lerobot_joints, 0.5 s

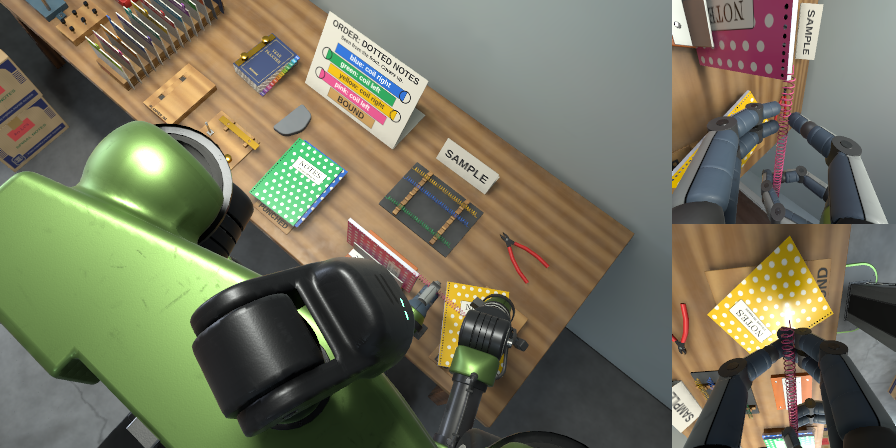R joints -19 -22 115 -15 -56 -155, 378 -141 144, 0 1 -100, -100 2 0, 0, tips 0 1 142, 12 1 145, -12 3 145. L joints -75 -15 84 -104 -78 -68, 372 -19 164, 85 0 -52, 52 -3 85, 8, tips 0 13 145, 12 -12 146, -12 -12 146. Torso joints 826. Base. Camera 31 -53 1336, 26 23 -94, 65 -76 -1
{"right_j1.pos": -19.5, "right_j2.pos": -21.6, "right_j3.pos": 114.9, "right_j4.pos": -15.3, "right_j5.pos": -56.2, "right_j6.pos": -155.1, "right_grip.pos": 0, "right_thumb_x.pos": 0.0, "right_thumb_y.pos": 0.7, "right_thumb_z.pos": 142.0, "right_index_x.pos": 11.5, "right_index_y.pos": 1.4, "right_index_z.pos": 145.2, "right_middle_x.pos": -11.5, "right_middle_y.pos": 3.0, "right_middle_z.pos": 144.7, "left_j1.pos": -74.9, "left_j2.pos": -14.9, "left_j3.pos": 84.3, "left_j4.pos": -103.8, "left_j5.pos": -78.2, "left_j6.pos": -68.4, "left_grip.pos": 7, "left_thumb_x.pos": 0.0, "left_thumb_y.pos": 13.2, "left_thumb_z.pos": 145.4, "left_index_x.pos": 11.5, "left_index_y.pos": -12.1, "left_index_z.pos": 146.5, "left_middle_x.pos": -11.5, "left_middle_y.pos": -12.1, "left_middle_z.pos": 146.2, "t1.pos": 826.2, "forward.pos": 0.0, "left.pos": 0.0, "turn_left.pos": 0.0}

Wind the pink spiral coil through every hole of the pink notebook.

{"right_j1.pos": -19.5, "right_j2.pos": -21.5, "right_j3.pos": 114.9, "right_j4.pos": -15.3, "right_j5.pos": -56.3, "right_j6.pos": -155.2, "right_grip.pos": 0, "right_thumb_x.pos": 0.0, "right_thumb_y.pos": 16.8, "right_thumb_z.pos": 132.0, "right_index_x.pos": 11.5, "right_index_y.pos": -13.9, "right_index_z.pos": 136.6, "right_middle_x.pos": -11.5, "right_middle_y.pos": -11.0, "right_middle_z.pos": 137.5, "left_j1.pos": -54.2, "left_j2.pos": -12.4, "left_j3.pos": 108.0, "left_j4.pos": -44.9, "left_j5.pos": -66.3, "left_j6.pos": -120.2, "left_grip.pos": 0, "left_thumb_x.pos": 0.0, "left_thumb_y.pos": 8.2, "left_thumb_z.pos": 143.3, "left_index_x.pos": 11.5, "left_index_y.pos": -9.3, "left_index_z.pos": 145.5, "left_middle_x.pos": -11.5, "left_middle_y.pos": -8.3, "left_middle_z.pos": 145.2, "t1.pos": 826.1, "forward.pos": 0.0, "left.pos": -0.1, "turn_left.pos": 0.0}
